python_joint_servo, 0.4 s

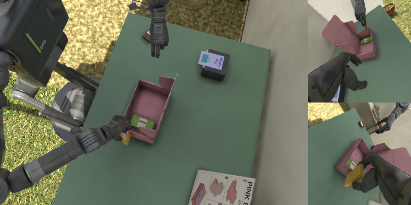R joints 34 63 -55 119 71 -45 -48, 389 -194 130, 37 -4 -93, 8 100 -1, 45, tips 15 13 125, 24 74 126, 6 72 125, -10 41 59, -22 41 53. L joints 68 64 -84 111 94 -47 -30, 401 201 172, 0 0 -100, -36 93 0, 58, tips 14 -10 124, 24 -83 125, 7 -83 125, -10 -40 66, -21 -39 59. Torso joints 378. Base. Camera 544 -383 1153, -7 32 -94, 96 29 3
right.servo_j([0.593, 1.099, -0.964, 2.069, 1.241, -0.780, -0.834])
right.gripper.move(0.045)
right.move_thumb(0.015, 0.013, 0.125)
right.move_index(0.024, 0.074, 0.126)
right.move_middle(0.006, 0.072, 0.125)
right.move_ring(-0.010, 0.041, 0.059)
right.move_little(-0.022, 0.041, 0.053)
left.servo_j([1.190, 1.122, -1.463, 1.935, 1.634, -0.821, -0.517])
left.gripper.move(0.058)
left.move_thumb(0.014, -0.010, 0.124)
left.move_index(0.024, -0.083, 0.125)
left.move_middle(0.007, -0.083, 0.125)
left.move_ring(-0.010, -0.040, 0.066)
left.move_little(-0.021, -0.039, 0.059)
torso.move(0.378)
base.move(0.000, 0.000, 0.000)

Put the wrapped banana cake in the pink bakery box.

right.servo_j([0.694, 0.748, -1.040, 1.933, 1.060, -0.917, -0.743])
right.gripper.move(0.030)
right.move_thumb(0.016, 0.018, 0.124)
right.move_index(0.023, 0.070, 0.125)
right.move_middle(0.006, 0.073, 0.125)
right.move_ring(-0.010, 0.041, 0.060)
right.move_little(-0.021, 0.040, 0.054)
left.servo_j([1.189, 1.122, -1.463, 1.934, 1.636, -0.821, -0.519])
left.move_thumb(0.015, -0.011, 0.124)
left.move_index(0.023, -0.084, 0.125)
